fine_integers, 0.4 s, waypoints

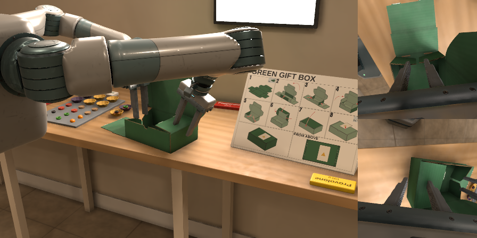R 640 -106 84, -1 43 -90, -1 90 43, 54. L 651 121 81, 1 0 -100, 100 2 1, 38. Base. Camera -347 -951 633, 70 61 -37, 65 -76 -3
64027,-10577,8365,101,-30589,-6911,5437,65092,12101,8087,21954,22363,133,3818,0,0,0

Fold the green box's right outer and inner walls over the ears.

63917,-9617,8004,119,-30549,-6845,5460,64883,12137,6642,21998,22412,-1,3878,-2,-2,5
